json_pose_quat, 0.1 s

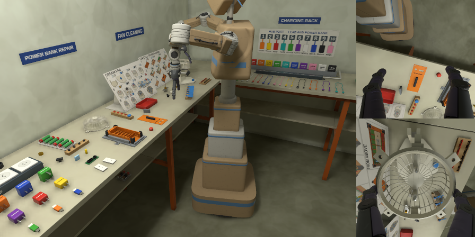R 410 -488 1040, 0 5 -100, -97 23 1, 126, tips 0 -84 140, 0 84 140. L 314 277 1049, 1 0 -100, 0 100 0, 126, tips 0 75 146, 0 -74 147. Base. Camera 28 1648 1587, 18 -87 -46, -98 -18 -4
{"right": {"position": [0.410, -0.488, 1.040], "rotation": [0.018, -0.622, 0.783, 0.021], "gripper": 0.126, "thumb": [0.000, -0.084, 0.140], "index": [0.000, 0.084, 0.140]}, "left": {"position": [0.314, 0.277, 1.049], "rotation": [0.003, 0.001, 1.000, -0.002], "gripper": 0.126, "thumb": [0.000, 0.075, 0.146], "index": [0.000, -0.074, 0.147]}, "base": [0.000, 0.000, 0.000]}

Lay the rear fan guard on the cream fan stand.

{"right": {"position": [0.409, -0.515, 1.019], "rotation": [0.017, -0.622, 0.783, 0.016], "thumb": [0.000, -0.069, 0.146], "index": [0.000, 0.060, 0.149]}}
